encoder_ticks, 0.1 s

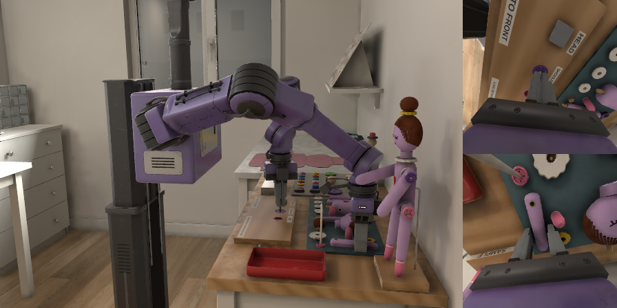R joints 114 28 41 88 -45 -67 64, 552 -192 21, 0 0 -100, 7 100 0, 32. L joints 105 28 67 126 -65 -82 44, 337 40 47, 0 -1 -100, 96 26 0, 4. Torso joints 678. Base. Camera 451 -1228 438, -20 96 -19, 98 20 -2
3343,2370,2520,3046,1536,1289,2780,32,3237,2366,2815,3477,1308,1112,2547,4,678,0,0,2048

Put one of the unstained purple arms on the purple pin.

3343,2369,2520,3046,1536,1289,2780,0,3237,2366,2815,3477,1308,1112,2547,24,678,0,0,2048
